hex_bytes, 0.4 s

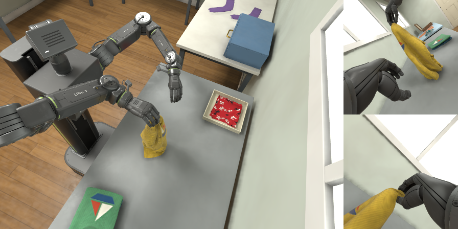R -2 633 376, 51 82 -24, 74 -57 -36, 2, tips 12 36 102, 18 51 105, 3 51 104, -11 47 103, -23 48 92. L 82 803 611, 4 89 -46, -10 46 88, 40, tips 13 -13 105, 18 -65 105, 3 -66 105, -10 -66 102, -23 -68 92. Base. Camera 1797, 8 84 54, 99 -10 0

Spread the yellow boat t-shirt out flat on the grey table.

8AF83DA6684182779CFFF8008008008008008008008008008008008008008008008098047EC7AF7E97D4818800800800800800800800800800800800800800800800800800800
